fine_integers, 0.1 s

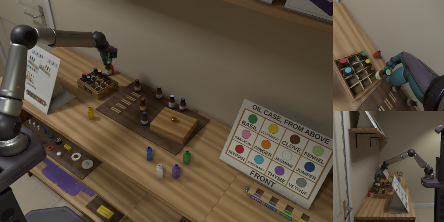R 713 99 176, 0 0 -100, 91 41 0, 13, tips 15 32 124, 24 60 125, 7 60 126, -10 43 56, -22 42 51. Base. Camera -330 -1042 1207, 60 43 -67, 59 -80 2
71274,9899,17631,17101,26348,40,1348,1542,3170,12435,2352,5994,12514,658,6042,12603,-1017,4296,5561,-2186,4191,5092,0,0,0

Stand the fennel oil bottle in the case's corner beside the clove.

71309,9967,17087,17094,26383,30,27,1640,4955,11837,2193,5230,12260,605,5066,12203,-1027,4357,5530,-2137,4167,5141,4,14,1
